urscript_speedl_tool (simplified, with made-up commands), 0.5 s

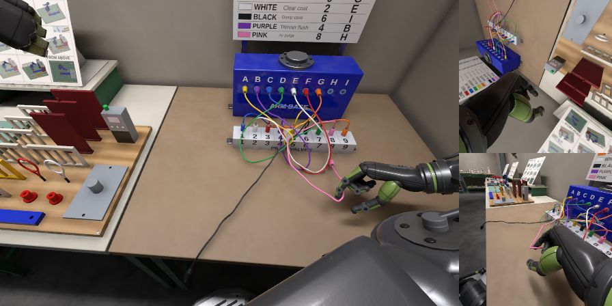R 268 424 227, -53 80 -27, -66 -19 73, 14, tips 15 26 124, 15 68 125, 7 43 74, -10 40 66, -21 39 59. L -406 171 439, -37 59 72, -84 -54 1, 14, tips 15 -26 124, 15 -68 126, 6 -43 74, -10 -40 66, -21 -39 60. Base. Head -26 49. Camera 504, 0 75 66, 100 0 0

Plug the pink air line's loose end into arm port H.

right: speedl(in_tool([0.007, 0.012, -0.029, 0.00, 0.00, 0.00]), a=5)
right: rq_move(216)
right: set_thumb([0.000, 0.000, 0.000])
right: set_index([0.000, 0.000, 0.000])
right: set_middle([0.000, 0.000, 0.000])
right: set_ring([0.000, 0.000, 0.000])
right: set_little([0.000, 0.000, 0.000])
left: speedl(in_tool([0.000, 0.000, 0.000, 0.00, 0.00, 0.00]), a=5)
left: rq_move(218)
left: set_thumb([0.000, 0.000, 0.000])
left: set_index([0.000, 0.000, 0.000])
left: set_middle([0.000, 0.000, 0.000])
left: set_ring([0.000, 0.000, 0.000])
left: set_little([0.000, 0.000, 0.000])
set_base([0.000, 0.000, 0.000])
set_head([0.00, 0.00])
